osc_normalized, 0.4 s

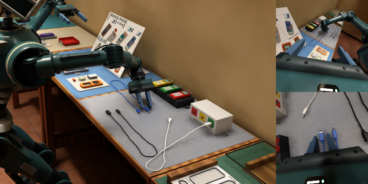R 528 -302 20, -8 -68 -73, -99 13 -1, 30. L 427 243 298, 28 -89 -37, -94 -33 8, 110. Base. Camera -308 -1578 782, 48 77 -41, 86 -51 3

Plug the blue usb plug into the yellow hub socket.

[-0.001, -0.001, -0.018, 0.000, 0.000, 0.000, 0.46, 0.000, 0.000, 0.000, 0.000, 0.000, 0.000, -1.00, 0.000, 0.000, 0.000]
